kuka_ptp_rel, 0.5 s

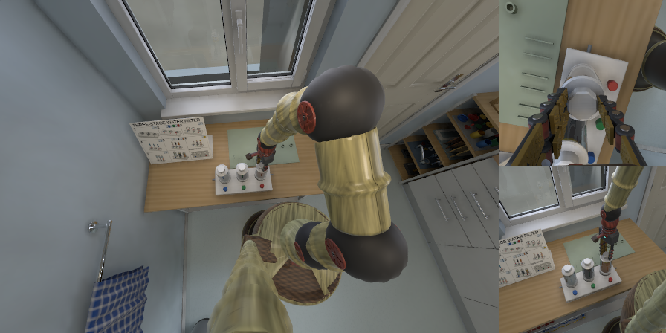R joints -30 5 45 111 1 19 87, 375 203 214, 0 0 -100, -85 -53 0, 40. Torso joints 400. Camera 30 206 1065, 35 7 -93, 20 -98 0

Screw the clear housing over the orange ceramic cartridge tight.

PTP_REL {A1 0.10, A2 0.53, A3 -0.42, A4 -0.05, A5 0.30, A6 0.32, A7 59.92}
GRIP(30.9)
